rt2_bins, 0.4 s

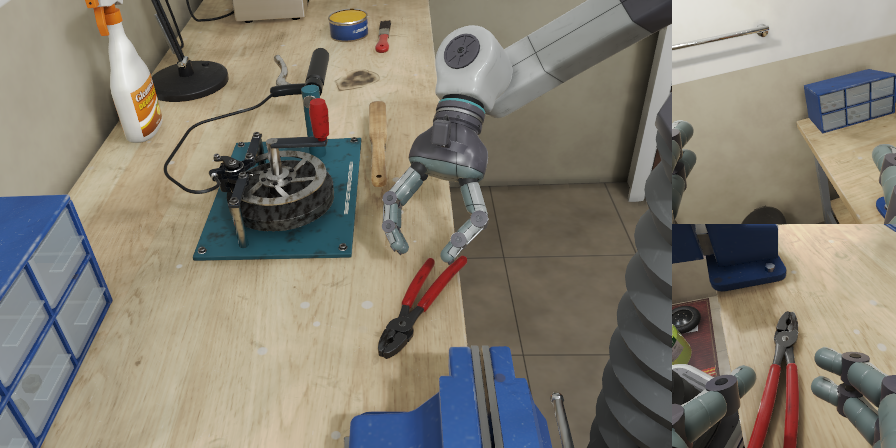R 153 -374 72, 71 31 -63, 46 -88 8, 41, tips 0 -29 144, 12 30 147, -12 28 146. L 490 44 300, 57 -81 -12, -81 -53 -25, 126, tips 0 75 145, 12 -74 147, -12 -74 147. Camera 590 40 565, -48 -64 -60, -76 65 -9

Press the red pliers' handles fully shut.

0 113 122 175 143 129 111 56 128 109 128 128 146 128 128 147 128 128 128 128 128 128 128 0 128 128 128 128 128 128 128 128 128
